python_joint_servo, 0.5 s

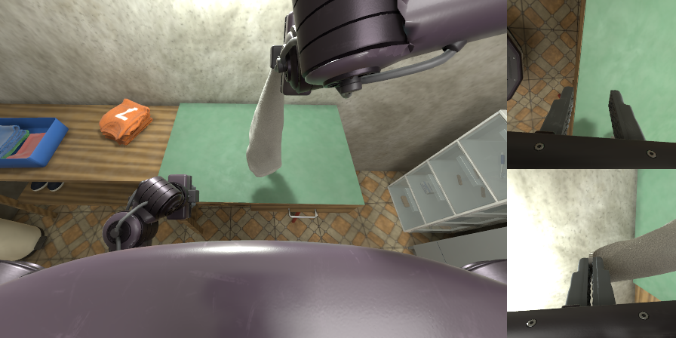R joints 146 24 -114 128 -72 -18 102, 516 -74 534, 87 -1 -50, -50 0 -87, 3. L joints -32 -1 3 143 -40 -88 -52, 337 191 212, 38 1 -93, 93 2 38, 38. Torso joints 826. Base. Head 0 60. Camera 120 0 760, 50 0 -87, 0 -100 0
right.servo_j([2.550, 0.421, -1.988, 2.231, -1.254, -0.319, 1.774])
right.gripper.move(0.003)
left.servo_j([-0.561, -0.017, 0.047, 2.499, -0.690, -1.544, -0.901])
left.gripper.move(0.038)
torso.move(0.826)
base.move(0.000, 0.000, 0.000)
head.move(-0.001, 1.048)

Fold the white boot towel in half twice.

right.servo_j([2.551, 0.421, -1.989, 2.233, -1.255, -0.323, 1.778])
right.gripper.move(0.000)
head.move(0.000, 1.047)
